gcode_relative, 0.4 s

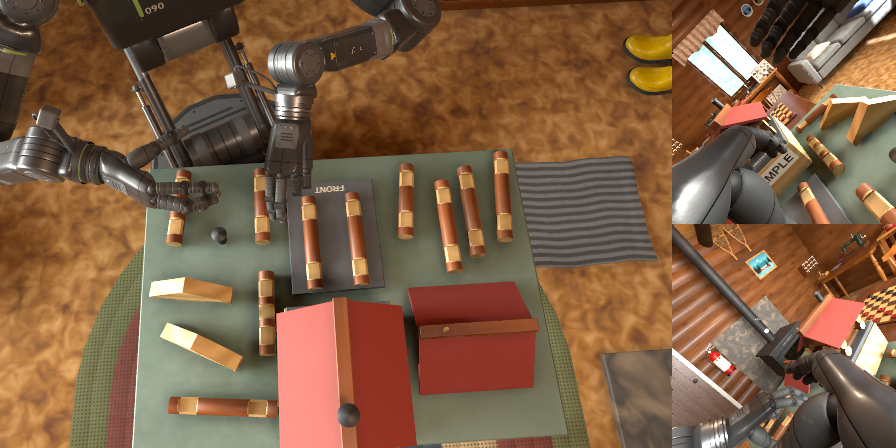R 438 -92 1079, -1 98 -18, 100 2 4, 96, tips 15 -12 123, 21 106 124, 4 106 125, -13 107 122, -28 104 102. L 492 20 950, 31 -14 -94, -76 56 -33, 92, tips 15 8 124, 24 -97 126, 6 -101 125, -10 -40 66, -22 -39 60. Base. Camera 890 -84 1850, -32 17 -93, 46 89 0

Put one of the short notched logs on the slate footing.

T2 G91 G1 X-14.1 Y-4.3 Z-18.5 A3.5 B-1.4 C-13.7 S55.6
T2 M100 (thumb) 0.2 -15.2 0.4
T2 M100 (index) -0.1 14.0 0.1
T2 M100 (middle) 0.0 14.8 0.0
